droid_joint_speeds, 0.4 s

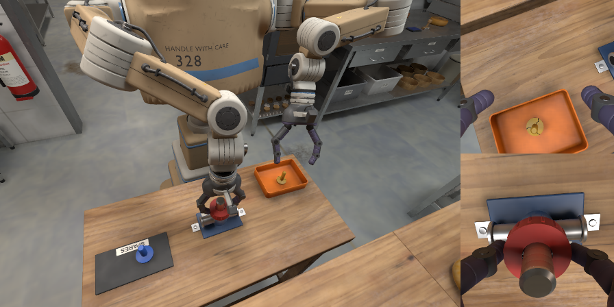R joints 102 -5 -122 68 -63 22 -98, 444 -85 73, 0 0 -100, -12 -99 0, 51, tips 0 -34 146, 0 33 146. L joints 107 27 -102 126 -71 -23 -103, 425 137 170, 51 -19 -84, -35 -94 0, 80, tips 0 49 146, 0 -48 147. Torso joints 551. Base. Camera 721 -211 627, -60 30 -74, 38 92 7

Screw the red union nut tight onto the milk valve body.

[-0.20, 0.05, 0.39, -0.17, -0.37, -0.28, 1.91, 0.72, 0.000, 0.000, 0.000, 0.000, 0.000, 0.000, 0.00, 0.00, 0.00, 0.00, 0.00, 0.00, 0.00, 0.36, 0.000, 0.000, 0.000, 0.000, 0.000, 0.000, 0.001, 0.000, 0.000, 0.000]
